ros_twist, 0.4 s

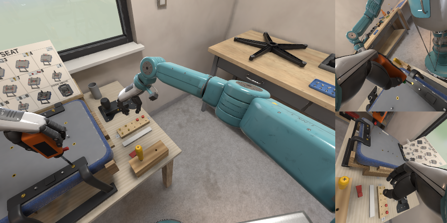R 542 79 294, 0 0 -100, 14 99 0, 26, tips 15 26 124, 24 67 126, 6 67 125. L 370 293 377, -3 -1 -100, -18 98 0, 34, tips 23 -22 124, 23 -73 125, 5 -69 124. Base. Camera 119 -11 745, 66 -9 -75, -14 -99 0

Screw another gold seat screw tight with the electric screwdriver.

right_twist: {linear: {x: 0.000, y: 0.000, z: 0.000}, angular: {x: 0.00, y: 0.00, z: 0.00}}
right_gripper: {position: 0.025}
right_thumb: {thumb_x: 0.000, thumb_y: 0.000, thumb_z: 0.000}
right_index: {index_x: 0.000, index_y: 0.000, index_z: 0.000}
right_middle: {middle_x: 0.000, middle_y: 0.000, middle_z: 0.000}
left_twist: {linear: {x: 0.000, y: 0.001, z: -0.004}, angular: {x: 0.00, y: 0.00, z: 0.00}}
left_gripper: {position: 0.019}
left_thumb: {thumb_x: 0.000, thumb_y: 0.000, thumb_z: 0.000}
left_index: {index_x: 0.000, index_y: 0.000, index_z: 0.000}
left_middle: {middle_x: 0.000, middle_y: 0.000, middle_z: 0.000}
cmd_vel: {linear: {x: 0.000, y: 0.000}, angular: {z: 0.000}}
